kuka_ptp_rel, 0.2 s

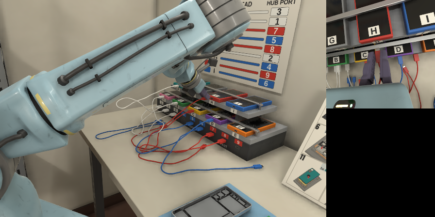R joints 50 61 66 98 84 -71 117, 703 -187 977, 61 -43 -67, -58 -82 0, 11. Torso joints 530. Base. Camera -95 -330 1213, 88 33 -34, 37 -93 3

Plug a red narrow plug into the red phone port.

PTP_REL {A1 -0.62, A2 0.77, A3 -0.52, A4 -2.09, A5 -0.06, A6 0.60, A7 -1.34}
GRIP(6.9)
